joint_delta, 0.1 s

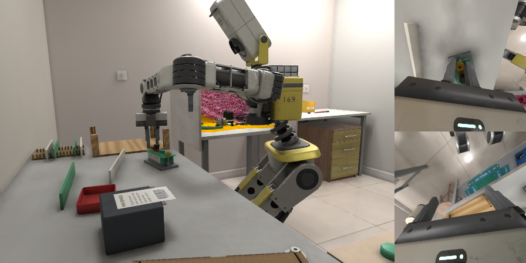R joints 99 52 -75 129 -71 103 -99, 309 -171 915, 0 0 -100, 0 100 0, 110. L joints 100 35 -102 100 -84 82 -21, 448 130 806, 0 0 -100, -100 -9 0, 21. Torso joints 260. Base. Camera 284 1124 1022, 0 -99 -17, -100 1 -2

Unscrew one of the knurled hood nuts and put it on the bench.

R499500499500499499500500 L509496486491509491771479 B500500500
